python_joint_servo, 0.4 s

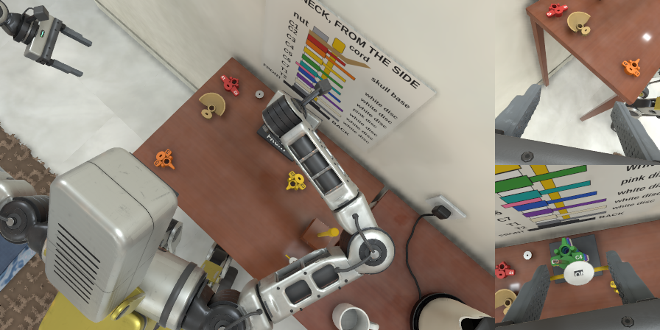R joints 102 40 -84 102 -107 94 74, 529 -184 303, 48 -13 -87, -25 -97 0, 64. L joints 102 80 -100 78 133 -83 101, 443 408 246, 18 -66 -73, -96 -27 0, 80. Torso joints 421. Base. Camera 182 -200 1117, 21 10 -97, 43 -90 0
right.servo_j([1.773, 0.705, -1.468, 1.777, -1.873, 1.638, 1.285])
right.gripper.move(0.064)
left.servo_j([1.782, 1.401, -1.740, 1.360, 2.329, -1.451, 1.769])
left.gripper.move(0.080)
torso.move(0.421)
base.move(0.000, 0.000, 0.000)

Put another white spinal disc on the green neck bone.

right.servo_j([1.745, 0.592, -1.485, 1.653, -1.914, 1.600, 1.281])
right.gripper.move(0.051)
